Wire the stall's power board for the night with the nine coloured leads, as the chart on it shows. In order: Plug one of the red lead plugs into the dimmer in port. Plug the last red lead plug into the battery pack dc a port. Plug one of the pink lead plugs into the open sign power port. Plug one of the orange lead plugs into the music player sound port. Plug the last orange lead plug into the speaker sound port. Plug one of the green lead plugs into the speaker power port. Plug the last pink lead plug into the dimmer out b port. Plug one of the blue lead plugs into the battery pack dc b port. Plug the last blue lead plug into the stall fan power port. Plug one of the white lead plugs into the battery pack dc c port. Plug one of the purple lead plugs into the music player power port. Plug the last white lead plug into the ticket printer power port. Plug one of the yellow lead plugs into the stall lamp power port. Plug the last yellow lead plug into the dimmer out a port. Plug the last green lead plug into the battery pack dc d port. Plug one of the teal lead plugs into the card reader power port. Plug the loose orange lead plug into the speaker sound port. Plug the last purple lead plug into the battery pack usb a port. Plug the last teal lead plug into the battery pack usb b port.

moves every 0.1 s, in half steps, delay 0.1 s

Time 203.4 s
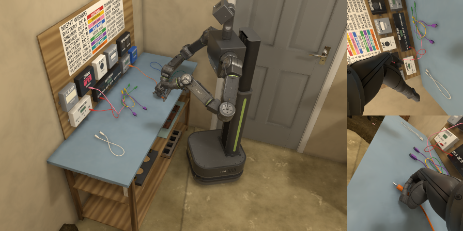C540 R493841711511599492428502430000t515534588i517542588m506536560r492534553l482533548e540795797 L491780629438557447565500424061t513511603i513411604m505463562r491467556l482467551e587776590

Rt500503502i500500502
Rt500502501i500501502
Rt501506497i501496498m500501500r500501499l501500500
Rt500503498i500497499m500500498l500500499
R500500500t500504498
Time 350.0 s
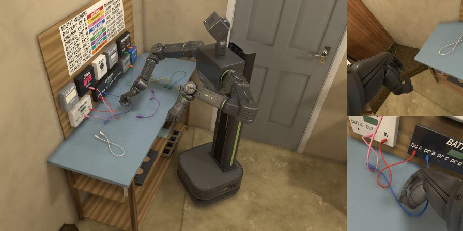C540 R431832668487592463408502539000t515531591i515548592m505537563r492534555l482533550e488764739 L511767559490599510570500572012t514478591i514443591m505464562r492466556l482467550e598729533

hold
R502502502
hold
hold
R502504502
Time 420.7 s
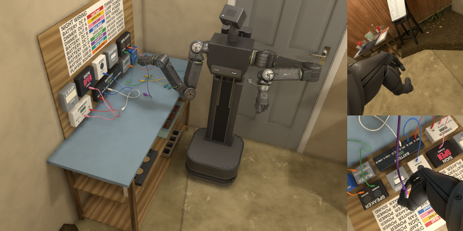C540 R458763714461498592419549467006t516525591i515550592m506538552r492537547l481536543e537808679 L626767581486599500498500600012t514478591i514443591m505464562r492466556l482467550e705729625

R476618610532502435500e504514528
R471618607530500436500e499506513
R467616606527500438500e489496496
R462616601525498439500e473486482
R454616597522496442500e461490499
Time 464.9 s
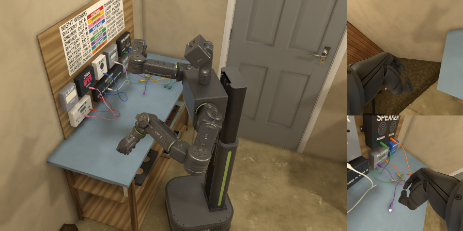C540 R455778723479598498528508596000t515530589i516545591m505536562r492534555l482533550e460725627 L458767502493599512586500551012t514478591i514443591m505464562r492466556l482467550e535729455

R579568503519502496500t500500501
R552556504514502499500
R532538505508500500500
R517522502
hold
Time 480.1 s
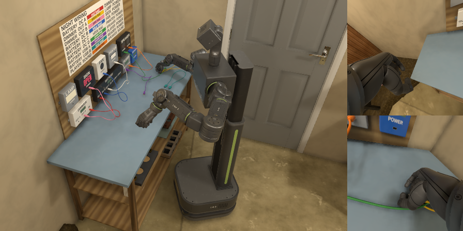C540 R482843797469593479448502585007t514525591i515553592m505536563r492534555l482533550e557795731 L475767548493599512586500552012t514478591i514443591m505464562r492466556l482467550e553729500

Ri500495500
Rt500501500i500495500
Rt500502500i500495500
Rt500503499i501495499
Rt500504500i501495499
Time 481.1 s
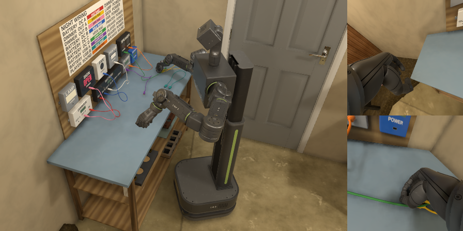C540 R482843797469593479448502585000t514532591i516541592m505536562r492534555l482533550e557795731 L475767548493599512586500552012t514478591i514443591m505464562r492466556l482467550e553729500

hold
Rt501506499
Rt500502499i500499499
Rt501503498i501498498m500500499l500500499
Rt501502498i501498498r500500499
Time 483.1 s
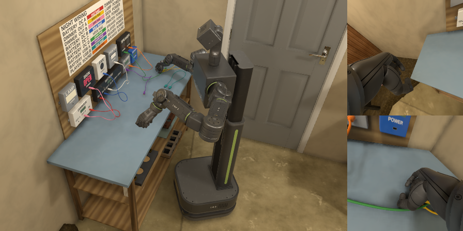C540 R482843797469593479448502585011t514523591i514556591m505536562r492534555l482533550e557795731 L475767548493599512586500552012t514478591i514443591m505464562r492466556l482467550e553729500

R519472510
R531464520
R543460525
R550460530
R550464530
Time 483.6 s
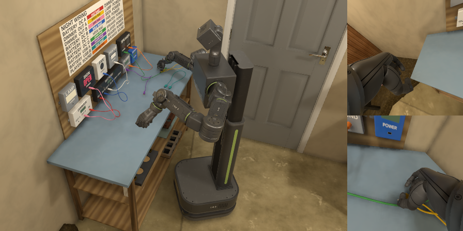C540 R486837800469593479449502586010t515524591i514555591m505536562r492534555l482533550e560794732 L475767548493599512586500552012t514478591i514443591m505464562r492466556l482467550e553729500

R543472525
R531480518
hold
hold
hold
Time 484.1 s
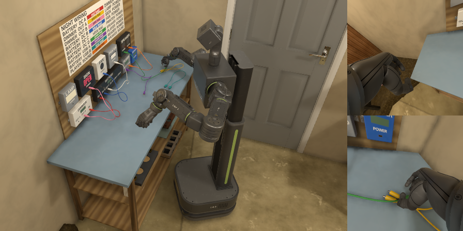C540 R494832805468593479448502586010t515524591i514555591m505536562r492534555l482533550e564791734 L475767548493599512586500552012t514478591i514443591m505464562r492466556l482467550e553729500

hold
hold
hold
R505498497t500497500i500503500
R507500496
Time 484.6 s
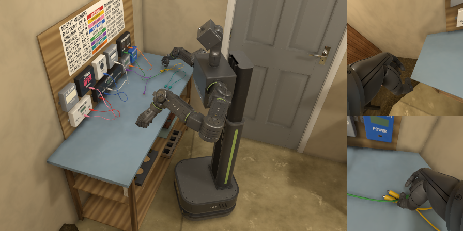C540 R494832805469593479448502586010t515524591i514555591m505536562r492534555l482533550e564791734 L475767548493599512586500552012t514478591i514443591m505464562r492466556l482467550e553729500

R510500491498502498500t499494500i499506500
R512502489496502499500t499497500i499502500
R515502486495502497500t499493500i499506500
R515502484495502497500t500497500i500502500
R517502484495502497500t499493500i499507500
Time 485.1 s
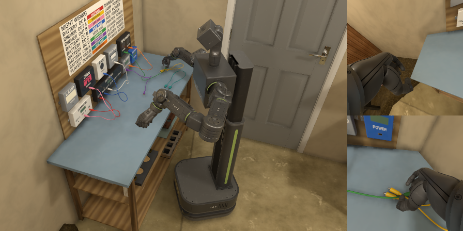C540 R496832803469593478449504586018t514518591i514561591m505536562r492534555l482533550e566791733 L475767548493599512586500552012t514478591i514443591m505464562r492466556l482467550e553729500

R517504484493502497500t500498500i500502500
R517504486493502497500t499493501i499507501
R515504486495502497500t500497501i500503500
R515504484495502497500t499493504i499508505
R515504484495502497500t500498501i500502501
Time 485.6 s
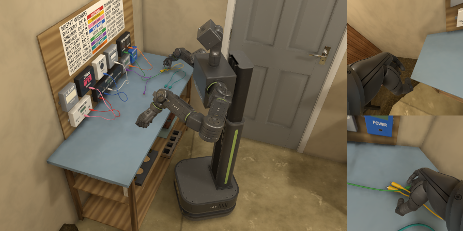C540 R499833800471592474451508587030t513510591i513569592m505536562r492534555l482533550e569792732 L475767548493599512586500552012t514478591i514443591m505464562r492466556l482467550e553729500

R515504484495502497500t500493506i500506506
R515506486495502497500t500496504
R512512489i500504504
R508518492496500499500t500498502
R505524495t500499501
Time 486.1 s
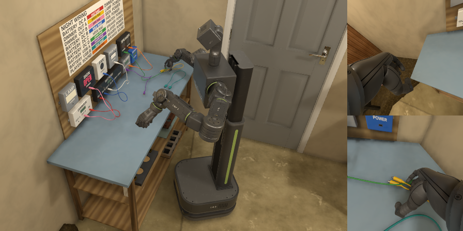C540 R502835797473592472452512587040t513503597i513576599m505536562r492534555l482533550e571793730 L475767548493599512586500552012t514478591i514443591m505464562r492466556l482467550e553729500

R503524497
R505518495
R509512488
R515508478
R520508469
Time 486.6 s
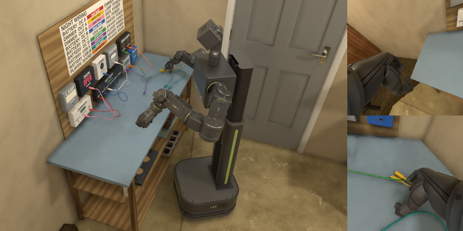C540 R502839796472592471452513587042t513502598i513577599m505536562r492534555l482533550e571794729 L475767548493599512586500552012t514478591i514443591m505464562r492466556l482467550e553729500

R521502465
R521496465t500501499i500498500
R517488474t500505500i500493500l501500499
R509480486t500502498i500497498l501500500
R498474502500500500500t500504494i500495494
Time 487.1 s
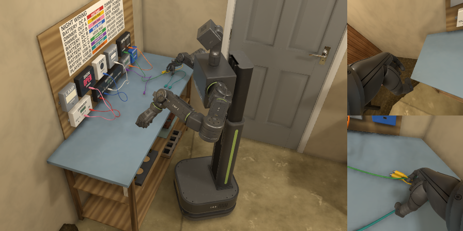C540 R506839789473592471452513587040t513504598i513576599m505536562r492534555l482533550e577796724 L475767548493599512586500552012t514478591i514443591m505464562r492466556l482467550e553729500

R489474515502500502500i500497494
R483480526505500503500t500503495i500496495
R478484532507500505500t500505497i500496497
R475488536507500505500t500505499i500496499
R474490537507500505500t501507499i501494500
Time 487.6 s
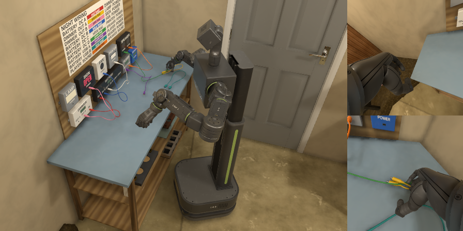C540 R504835792472592473452511587031t513509591i513569592m505536562r492534555l483533550e575795726 L475767548493599512586500552012t514478591i514443591m505464562r492466556l482467550e553729500

R475490536507500505500
R475488536509500504500t501507500i501493500
R475490536509500504500t501509500
R477490534t501507500i501495500
R480492527507500503500t500503500i500498500
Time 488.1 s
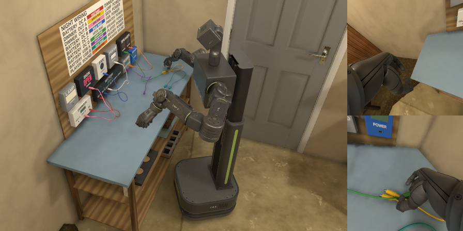C540 R498833801469592478452505587017t514519591i514560592m505536562r492534555l483533550e569793731 L475767548493599512586500552012t514478591i514443591m505464562r492466556l482467550e553729500

R486492520t500502498i501491497m500500499r500500499l500500499
R492494512t500496500i500498500m499500500r499500500l499500500
Rt500501500l499500500
Rt501508497i501493497m500500499r500500499l500500499
Rt500501500i500501500m500500501r501500500l501500500
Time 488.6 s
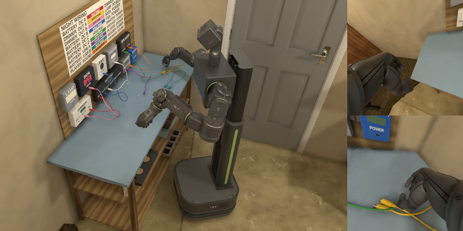C540 R495832805468593480452502588012t514521590i515555591m505536562r491534555l482533550e565791733 L475767548493599512586500552012t514478591i514443591m505464562r492466556l482467550e553729500

Rt500499501
Rr500500501
R503498495500498502500t500499501
R506498488500494502500
R509498484500490502500
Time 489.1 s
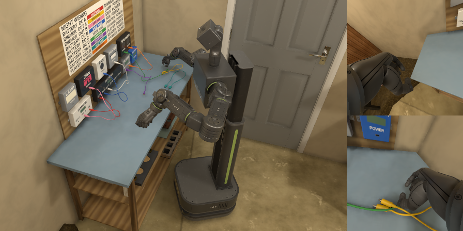C540 R495832805468593481451502587010t514523591i515556591m505536563r492534555l482533550e565792733 L475767548493599512586500552012t514478591i514443591m505464562r492466556l482467550e553729500

R512500479500486500500
R511498477500486500500
R511498477500486500500
R510498481500488500500
hold
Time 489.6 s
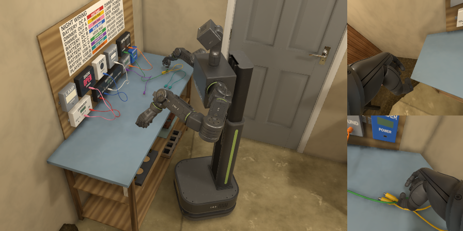C540 R497832801469593478444501583010t514524591i515556591m505536563r492534556l482533550e568792732 L475767548493599512586500552012t514478591i514443591m505464562r492466556l482467550e553729500

hold
hold
hold
R503500497t499496500i499503501
R505500495498502498500t499497500
R508502492t499493500i499506500
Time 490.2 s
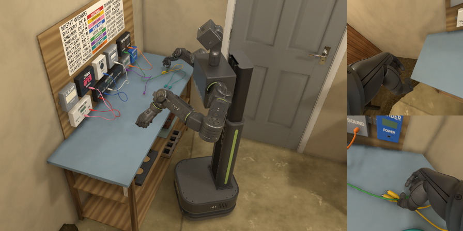C540 R497832799470593477441501581011t514523591i515556591m505536563r492534556l482533550e569792731 L475767548493599512586500552012t514478591i514443591m505464562r492466556l482467550e553729500

R512502489495502497500t500498500i500502500
R515504486495504497500t500493500i500506499
R515504484493504497500t500498500i500502500
R517504484495504497500t498493500i499507500
R517504484495504497500t500498500i500502500
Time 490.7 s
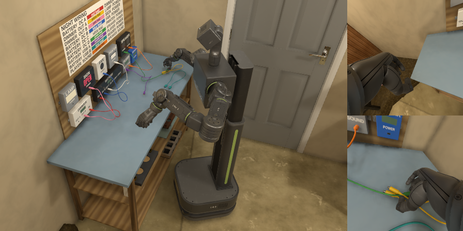C540 R499833797472593475443505582022t513515591i514563591m505536563r492534556l482533550e571793730 L475767548493599512586500552012t514478591i514443591m505464562r492466556l482467550e553729500

R515504484495504495500t500493501i499507501
R515504484493504495500t500497500i499502500
R515504484t500493504i499507505
R517504486493502497500t500498501i500502501
R515504486495504497500t500494506i500507506
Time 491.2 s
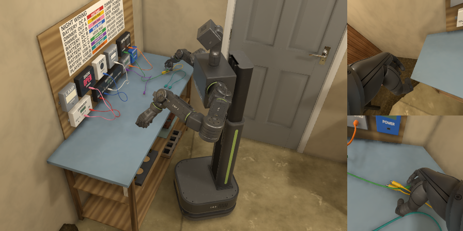C540 R502834793473592472446510583031t513509592i512570593m505536563r492534556l482533550e574794728 L475767548493599512586500552012t514478591i514443591m505464562r492466556l482467550e553729500

R513506487495504497500
R512514489495502497500
R508520492t500498502
R505524495
R503524497
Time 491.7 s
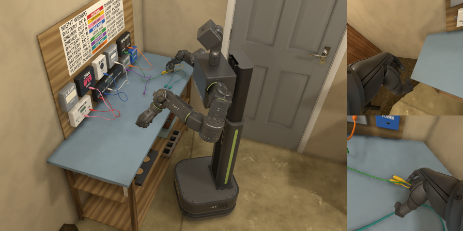C540 R505836791475592469448514584041t513503598i512577599m505536563r492534556l482533550e575794727 L475767548493599512586500552012t514478591i514443591m505464562r492466556l482467550e553729500

R505518495
R509514488
R515510478i500500501
R520508469e530504479
R523500466
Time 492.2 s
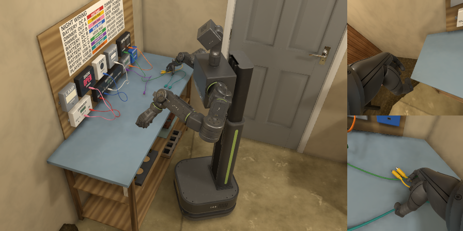C540 R506840789475592469447514584042t513502599i513577599m505536563r492534556l482533550e576796725 L475767548493599512586500552012t514478591i514443591m505464562r492466556l482467550e553729500

R525498466t500501498i500498499
R518488473t500506500i500493500m500500499r500500499
R509478486t500513499i500486499m500500497r500500498l500500498
R498474502500500500500t501523497i502476495r500500497
R489476515502500502500t500497497i500502497m500500501r500500501l500500501
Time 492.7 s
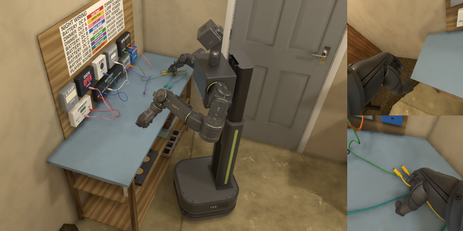C540 R510838783475592469448514584033t513508598i513571599m505536562r492534555l482533550e582796721 L475767548493599512586500552012t514478591i514443591m505464562r492466556l482467550e553729500

R481480525505500503500t499493495i499507494
R474484531505500505500t499492494i499507495
R473488533507500505500t501505495i501495496
R473488535507500505500t500504499i500496498m500500499r500500499l500500499
R473490535507500505500t500500499i500498500m501500500r499500500l500500499
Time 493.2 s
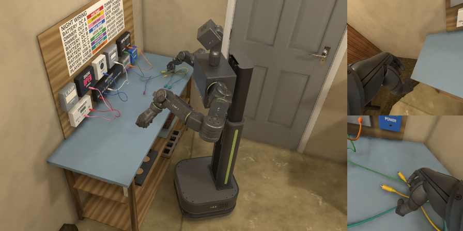C540 R506834788473592472447510584028t513511591i513566592m505536563r492534556l482533550e579795724 L475767548493599512586500552012t514478591i514443591m505464562r492466556l482467550e553729500

R473490535507500505500t500502499i500495500r499500500
R473490535507502505500t501508499r500500501
R475490532507502505500t502510500i501495500
R479492525507500505500t501508500i500495500m499500500
R486494518t500501499i501494498m499500499r500500499
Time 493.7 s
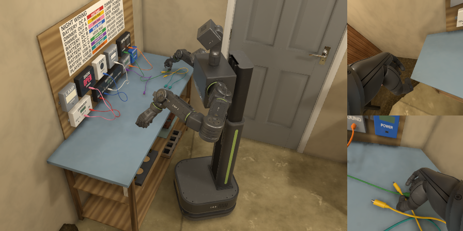C540 R500833796470592476447505585016t514519591i514559592m506536563r492534556l482533550e573793729 L475767548493599512586500552012t514478591i514443591m505464562r492466556l482467550e553729500

Rt499495500i500498500m499500500
R497496505t500499500i500499500l500500501
Rt501502500
Rt501510497i502490496m500500499r500500499l500500499
Rt500501500i500500501m500501500r500500501l501500500
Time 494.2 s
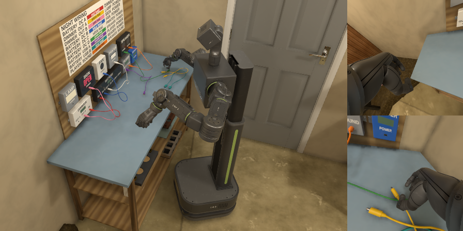C540 R498832798469593478447502585013t514521591i514556591m505536562r492534555l482533550e570793730 L475767548493599512586500552012t514478591i514443591m505464562r492466556l482467550e553729500

Rt500504499i500497499r500500501
Rt500498501i499505502r500500501l500500501
R504498499502504500500t500499501
R503498497502510498500
R505498495503520493500
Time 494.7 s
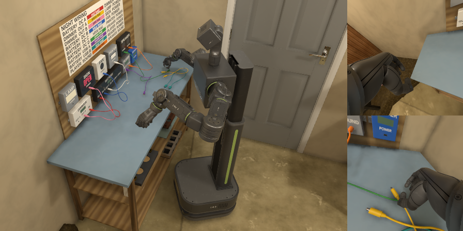C540 R498832798469593479447502585009t514524590i515554591m505537562r492534556l482532550e570793730 L475767548493599512586500552012t514478591i514443591m505464562r492466556l482467550e553729500

R505496493504534489500
R506494490505548485500
R506494488506558482500
R506492488506562480500
R506492490506560482500
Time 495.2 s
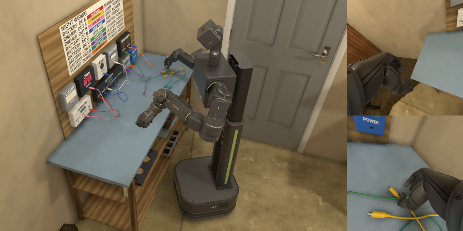C540 R499832797473596488471504596010t514524591i515555592m505537562r492534556l482532550e570796727 L475767548493599512586500552012t514478591i514443591m505464562r492466556l482467550e553729500

R506492490507550484500
R505494493506538488500
R503496495502524491500
R502498498501512496500
hold
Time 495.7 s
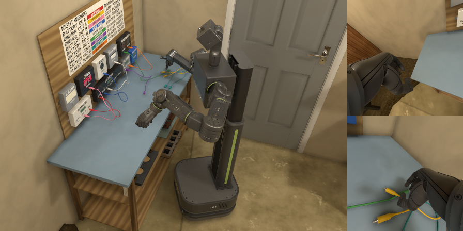C540 R500831796481598500505501600010t514524591i515555592m505537562r492534556l482532550e565800724 L475767548493599512586500552012t514478591i514443591m505464562r492466556l482467550e553729500

hold
hold
R500504500499498504500
R496512501500496508500
R492524502500492516500
R488534503499488523500
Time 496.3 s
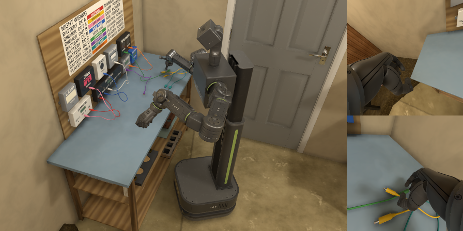C540 R499831796480598500506501600010t514524591i515555592m505537562r492534556l482532550e564800724 L475767548493599512586500552012t514478591i514443591m505464562r492466556l482467550e553729500

R486542503499486525500
R486546503499488525500
R490540502500492518500
R496534501501494512500
R500524498
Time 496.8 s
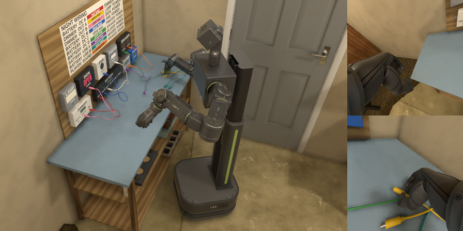C540 R496840797465594497498502600010t514524591i515555592m505537562r492534556l482532550e565802721 L475767548493599512586500552012t514478591i514443591m505464562r492466556l482467550e553729500

R502514498
R502508498
hold
Rt500499500
Rt500502500i500497500
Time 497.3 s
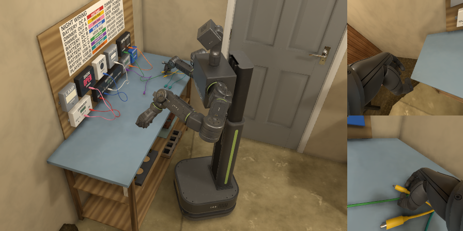C540 R495842797463593498496501600009t514524590i515555592m505537562r492534556l482532550e565803720 L475767547493599512586500552012t514478591i514443591m505464562r492466556l482467550e553729500

Rt500504500i500495500
R500504502
Ri501495500
R502504502t500502500i501495500
Rt500502500i501495500
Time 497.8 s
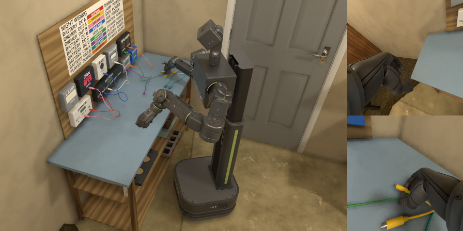C540 R495842797463593498496501600005t515527590i515551592m505537562r492534556l482532551e565803720 L475767547493599512586500552012t514478591i514443591m505464562r492466556l482467550e553729500

Rt500499499i500499499
R502504500t501510495i502490494m500500499r500500498l501500498
Rt502519489i504482487m500500497
Rt503525484i504478482r500500497
Rm501500497l501500498
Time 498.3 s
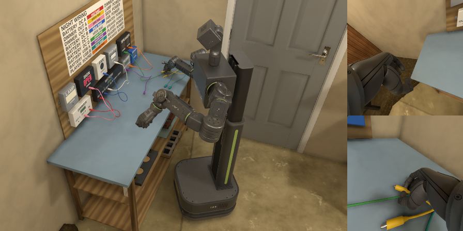C540 R495842797463593498496501600002t515527590i517547591m505537561r492534555l482533549e565803720 L475767547493599512586500552012t514478591i514443591m505464562r492466556l482467550e553729500

Ri505479483m501500497r500500498
Rr500500498l501500498
Rt504524484i505478483m500500497r500500498l500500498
hold
Rt504524483i506477481m500500498r500500498l500500498
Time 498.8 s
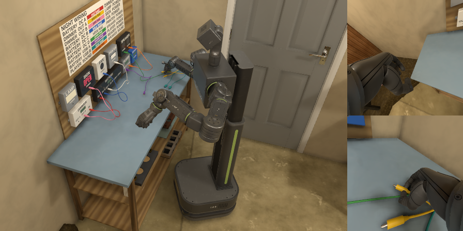C540 R495843797463593497496501600000t515529590i516546591m506537557r492534552l483533547e565803720 L475767547493599512586500552012t514478591i514443591m505464562r492466556l482467550e553729500

Rt504525483m500500498r500500498
hold
hold
Rm500501499r500501498l500501499
hold
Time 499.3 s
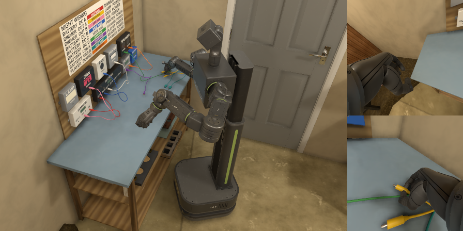C540 R495843797463593497496501600000t515529590i516546592m506537554r492533549l482533545e565803720 L475767548493599512586500552012t514478591i514443591m505464562r492466556l482467550e553729500

hold
hold
hold
hold
hold
R502498502
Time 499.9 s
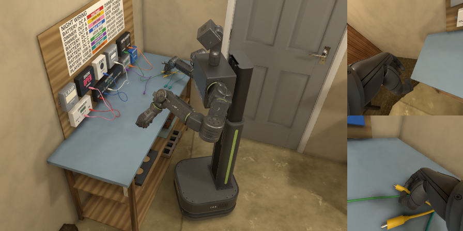C540 R495843797463593497496501600001t515529590i516546592m506538553r492534548l482534544e565803720 L475767548493599512586500552012t514478591i514443591m505464562r492466556l482467550e553729500

R502492502
R504476501497500503500
R504458501495498507500t503522487i505480485m500500499r500501499l500501499
R508434500493492516500t503517490i504483489m500500498e528484516
R510412500489488525500t502513493i503487492e537478520
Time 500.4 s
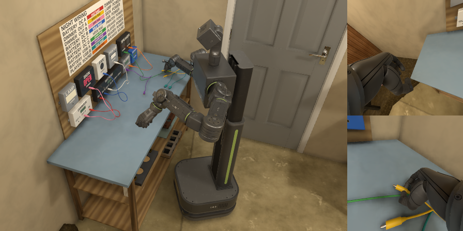C540 R495838797461592495496503600001t514529590i515546592m506538553r492535547l482534543e565802720 L475767548493599512586500552012t514478591i514443591m505464562r492466556l482467550e553729500

R515390501485484534500r500501499l500501499
R516372500483478541500t502516491i503485490m500500501
R518360500482474547500t503518489i504483488
R518352500483470549500t503521488i504481486
R518346498485468551500t504523486i505479484l500500501
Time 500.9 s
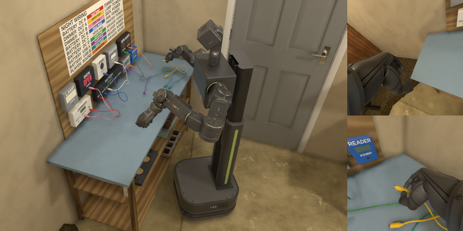C540 R498814796440577480480510597001t514528590i516546592m506538552r492536546l482535542e573797724 L475767548493599512586500552012t514478591i514443591m505464562r492466556l482467550e553729500

R519344496489466550500t504525483i505478481e518458535
R517344494491466549500t505525482i506477480e528444541
R516344490492464547500e531436544
R512344489495462548500e518440543
R509344486497462550500e505442542
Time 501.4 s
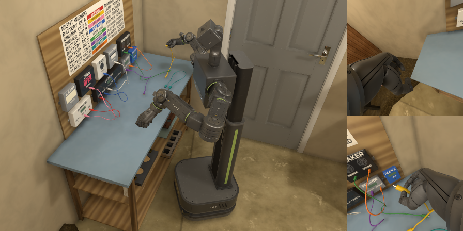C540 R500780795425551458454506589001t514529591i515546592m506538552r492536546l481535543e578788732 L475767548493599512586500552012t514478591i514443591m505464562r492466556l482467550e553729500

R506344482497460550500e499440541
R505346478499458551500e487444540
R502348473502454553500e474448541
R496350466502454555500e464450541
R491358459504454554500e457456536
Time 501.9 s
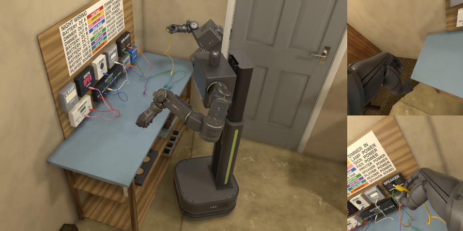C540 R501747789428525435431484570000t514529591i515546592m506538552r492536546l481535543e578775741 L475767548493599512586500552012t514478591i514443591m505464562r492466556l482467550e553729500

R486368448504454552500e447470529
R480390431504460546500
R474412414503466538500
R465440393500476529500
R459462376500484518500
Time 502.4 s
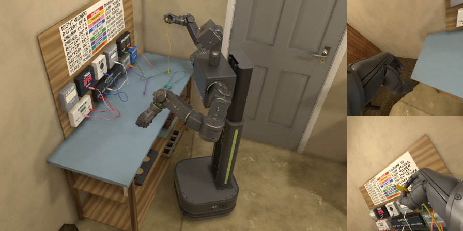C540 R497723776445506417423458548000t514529591i515546592m506538552r492536546l481535543e569771746 L475767548493599512586500552012t514478591i514443591m505464562r492466556l482467550e553729500

R457482364499490513500
R458492360
R460498372497496505500
R467500391
R475500419498498502500
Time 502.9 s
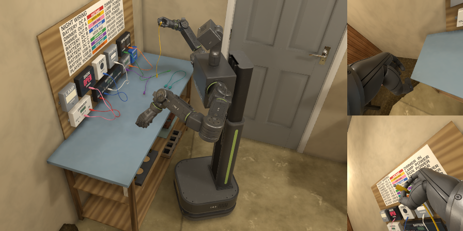C540 R487719748450502413423452543000t515529591i515546592m506538552r492536546l481535543e568780741 L475767548493599512586500552012t514478591i514443591m505464562r492466556l482467550e552729500

R486500446
R493500471498500502500
Rt503521486i505480484
Rt502517490i504483489m500500499r499501499l500500499
Rt502513493i503487492
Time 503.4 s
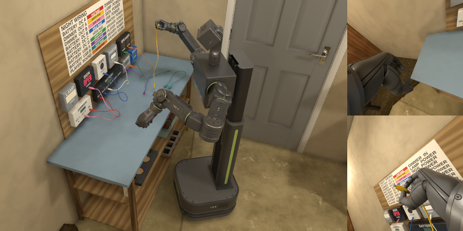C540 R484719739450500413424452543001t515529591i515546592m506538552r492536546l481535543e569783739 L475767548493599512586500552012t514478591i514443591m505464562r492466556l482467550e553729500

Rr500501500
Rr500500501
hold
hold
hold
